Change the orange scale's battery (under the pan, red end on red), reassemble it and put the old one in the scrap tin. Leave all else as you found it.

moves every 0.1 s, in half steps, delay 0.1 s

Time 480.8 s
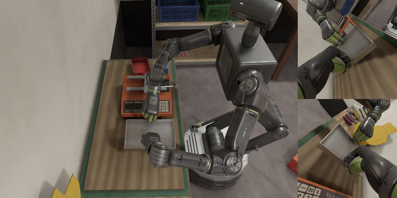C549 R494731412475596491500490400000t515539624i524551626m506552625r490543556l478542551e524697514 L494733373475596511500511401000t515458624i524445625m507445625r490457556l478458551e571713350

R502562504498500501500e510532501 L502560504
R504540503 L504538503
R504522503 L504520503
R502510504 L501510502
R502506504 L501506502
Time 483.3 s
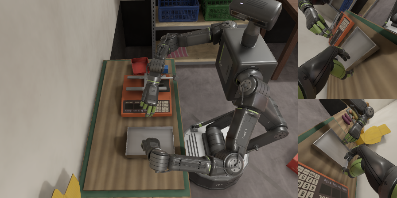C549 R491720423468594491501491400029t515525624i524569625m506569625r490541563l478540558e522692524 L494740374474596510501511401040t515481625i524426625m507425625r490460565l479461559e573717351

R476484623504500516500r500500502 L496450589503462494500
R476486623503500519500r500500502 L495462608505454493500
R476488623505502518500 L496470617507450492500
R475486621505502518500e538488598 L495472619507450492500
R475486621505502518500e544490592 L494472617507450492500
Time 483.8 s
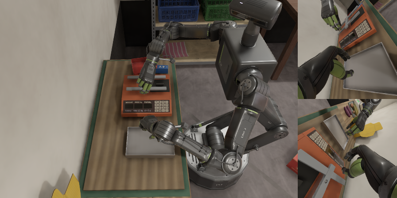C549 R484715456453588495501495400029t515525624i524569625m506569625r490540565l479539560e528691552 L493728397477597504536512407040t515481625i524426625m507425625r490460566l478461560e572719353

R475486621505502518500e551494588 L494472617507450492500
R475486621504502516500 L494472617507448492500
R476486623503500519500 L492472618507448492500
R476486623503500519500 L491472617507448492500e416504596
R475486621505502518500 L493472616507450492500e417498610
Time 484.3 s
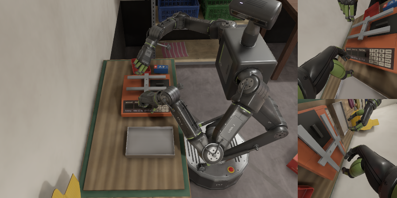C549 R476712489439579499500498400029t515525624i524569625m506569625r490540566l479539560e542690576 L491721428484599500574512434040t515481625i524426625m507425625r490460566l478461560e556722368

R474486619505502518500 L493472616507450492500
R476486614504502516500 L492472614507448492500
R479486603504502516500 L492472614507450492500e435450614
R483490585503500514500 L494478606505454493500e443430591
R486490565503500510500 L495484594503458494500e455428575
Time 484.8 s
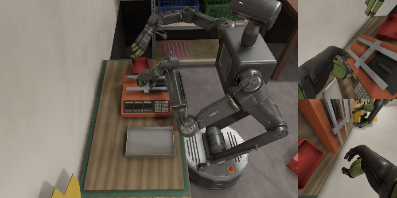C549 R469708520427568503498502400029t515525624i524569625m506569625r490540566l479539560e559688590 L489714460492600500597508475040t515481625i524426625m507425625r490460566l478461560e536716398

R491494542501500506500 L496502568503466494500e472446557
R498496517 L498522538503480496500e487472523
L500526512e497492499
L503512501503498501500e500500496
L502502499503500501500
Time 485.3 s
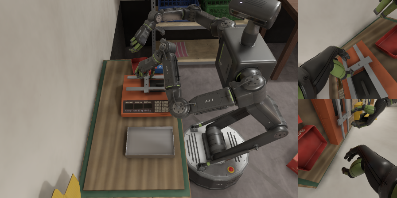C549 R466707531423564503498503400029t515525624i524569625m506569625r490540566l479539560e564688593 L487716476496600499600504500040t515481625i524426625m507425625r490460566l478461560e529705409

hold
hold
hold
hold
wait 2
R503496496
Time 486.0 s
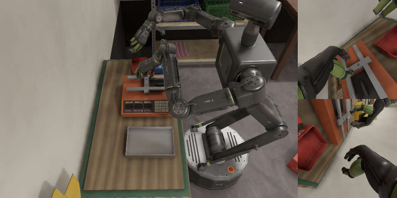C549 R466707531424564503498503400029t515525624i524569625m506569625r490540566l479539560e564688593 L487717476496600500600504500040t515481625i524426625m507425625r490460566l478461560e529705409

R502496495
hold
hold
hold
L504512498e499494494
L506528499498500501500e499492485
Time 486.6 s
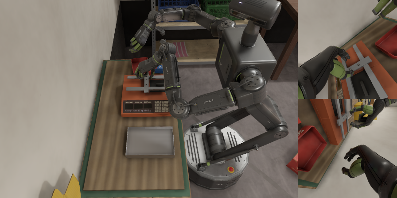C549 R466707530424564503498503400029t515525624i524569625m506569625r490540566l479539560e563688593 L487717476496600500600504500040t515481625i524426625m507425625r490460566l478461560e529705409

L504536500e499490485
L504536500e499492485
L504530498500500500500e499492487
L504522498e501498493
L502510499e499496498
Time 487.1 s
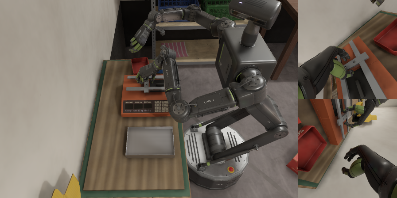C549 R466707530424564503498503400029t515525624i524569625m506569625r490540566l479539560e563688593 L488726476495600499600505500040t515481625i524426625m507425625r490460566l478461560e529703405

hold
hold
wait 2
Lt500494500i500505500m500505500
L502498499e497490499
Lm500505500e497490499
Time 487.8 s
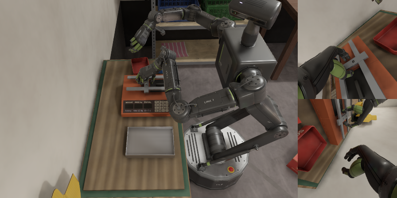C549 R466707530424564503498503400029t515525624i524569625m506569625r490540566l479539560e563688593 L488727476495600499600505500038t515480625i524426625m507426625r490460566l478461560e529703404

Lt500495500i500505500m500505500
Lt500496500m500505500
Lt500495500i500505500m500505500
Lt500495500i500505500m500505500
Lt500500499i500505500m499500500
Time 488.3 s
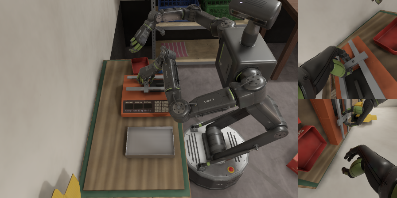C549 R466707530424564503498503400029t515525624i524569625m506569625r490540566l479539560e563688593 L488727476495600499600505500023t515472625i524434625m507434625r490460566l478461560e529702404

Lt500496498i499502499m499502499
Lt501487496i499504498m499505497r500499498l500499498
Lt502478493i498507497m500509496r500500497l501500497
Lt502478493i499509497m500510496l501499497
Lr500500497l501499497
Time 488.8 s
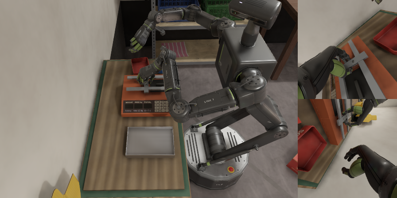C549 R466707530424564503498503400029t515525624i524569625m506569625r490540566l479539560e563688593 L488727476495600499600505500019t515470624i524436625m506436625r490459564l478461558e529702404

Lr500500497
Ll500500498
Lr500500497l500500498
hold
R509498491501500497500 L502494499r500499497l500499498
R517502477500500491500 L502488499e495482498
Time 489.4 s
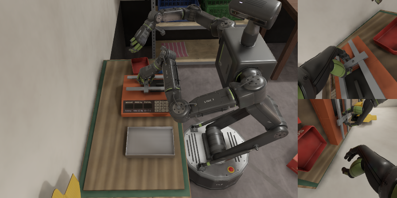C549 R466707530424564503498503400029t515525624i524569625m506569625r490540566l479539560e563688593 L488727476495600499600505500019t515470624i524436625m506436625r490460559l479460554e529702404

R527504462501500486500 L502476495e492466493
R536506453501500481500 L499462487499502503500r500499498l500499498e492460486
R542508443498500476500 L492454465496504509500e497466470
R547510436498500471500 L483454436492510518500e506474444
R550510429500500470500 L473456410491514525500r499499499e518478412
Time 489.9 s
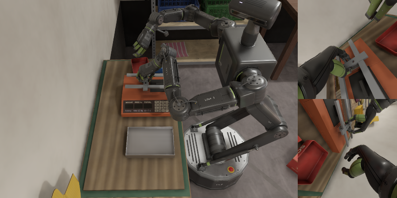C549 R474709521434575503499503400029t515525624i524569625m506569625r490540566l479539560e559687591 L487721473492600498600508499019t515470624i524436625m506436625r490458557l478458551e527694400

R551512426500500470500 L469458394490518531500e533488393
R552514428499500469500 L467460386489520534500e547502390
R552512428499500469500 L464460385488520536500e559502388
R552512428499500469500 L464460385488518536500e568494392
R552514428499500469500 L466462384487518535500e577492399
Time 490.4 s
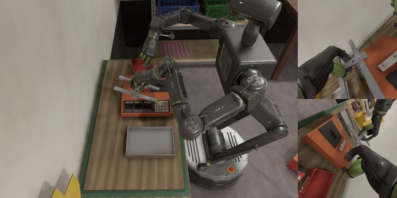C549 R488714502457590502499502400029t515525624i524569625m506569625r490540566l479539560e549687583 L477710446464593492592534481019t515470624i524436625m506436625r490458556l478458551e537692373

R549514432497500470500 L464462385487518535500e583490406
R547514436498500471500 L464462385487520535500
R542510443498500476500 L467462390489518534500
R538510449499498478500e473498467 L469466398490516531500
R531508458498498480500e478498473 L474470419491514525500
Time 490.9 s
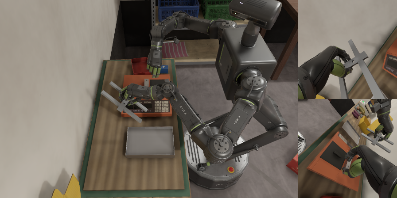C549 R501718484483598501500501400029t515525624i524569625m506569625r490540566l479539560e539688573 L465700415436576490573556461019t515470624i524436625m506436625r490458556l478458551e559689349

R523506467499500485500e483502477 L480476438493512520500
R516504480500500491500e490506485 L488484461496508514500
Re496506493 L496492484
R503498501499500498500
hold
